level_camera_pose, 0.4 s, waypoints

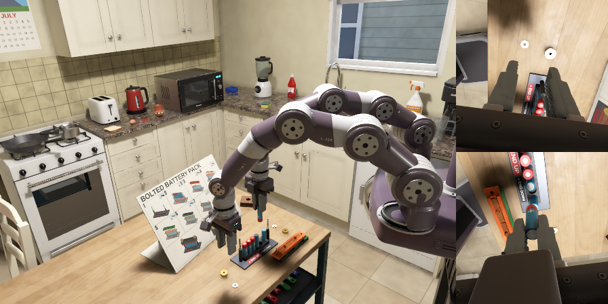R 79 647 981, 1 100 0, -70 1 72, 17. L -40 669 804, 1 100 0, -70 0 72, 36. Base. Camera 831, -2 40 92, 100 5 0
R520662495501600500430501572017 L490667451501600500430500572036 B500500500

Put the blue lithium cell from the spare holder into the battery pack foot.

R520676496501600500430500572012
